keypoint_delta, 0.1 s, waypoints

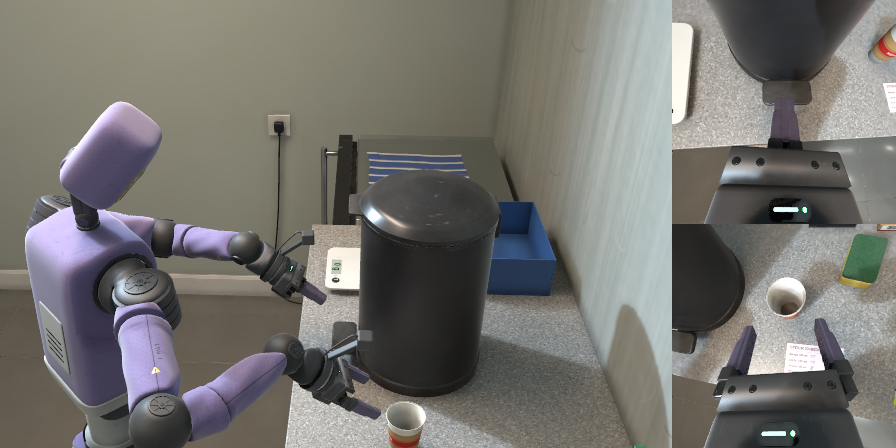R 55 873 879, 74 65 18, 20 4 -98, 68. L -29 893 1166, 81 58 -13, -16 1 -99, 0. Camera 1930, 0 53 85, 100 0 0

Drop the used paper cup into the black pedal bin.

R510530515503510481490503478 L526531481496505501496505501
